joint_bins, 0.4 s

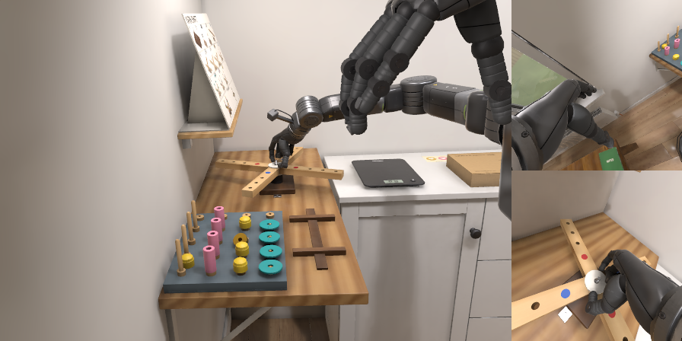R joints 92 74 -95 80 -124 61 -93, 540 -593 72, 23 11 -97, 42 -91 0, 30, tips 16 16 107, 16 78 108, 7 45 62, -10 42 56, -22 41 51. L joints 11 128 32 102 121 -81 29, 365 328 443, 0 0 -100, -100 0 0, 96, tips 15 12 123, 21 -106 124, 4 -106 125, -13 -107 122, -28 -104 102. Torso joints 260. Base. Camera 472 685 526, 10 -93 -34, -100 -8 -5

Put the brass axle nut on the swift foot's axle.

133 128 132 128 131 135 122 99 127 125 131 127 131 133 128 127 136 128 126 133 128 126 132 128 128 128 128 128 128 128 255 128 128 128 128 128 128 128 128 128 128 128 128 128 128 128 128 128 128 128
